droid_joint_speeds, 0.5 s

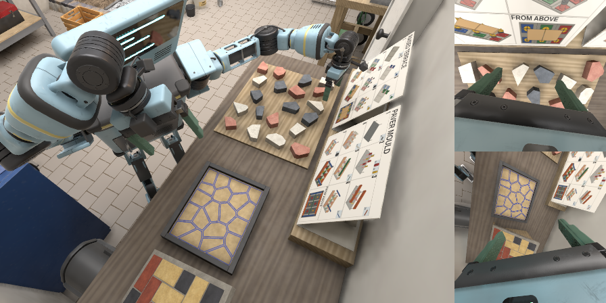R joints 157 8 -77 61 -62 102 -89, 471 12 495, 19 31 -93, 39 85 36, 110. L joints 90 97 -51 70 -90 98 -6, 331 746 171, 10 1 -100, 34 -94 3, 110. Torso joints 412. Base. Camera 807 -50 927, -48 28 -83, 52 86 -1

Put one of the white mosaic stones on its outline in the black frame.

[-0.01, 0.00, 0.00, 0.01, 0.00, 0.00, 0.00, 0.00, 0.18, 0.10, -0.33, 0.03, 0.01, -0.04, -0.46, 0.00, 0.002, 0.000, 0.000, 0.000]
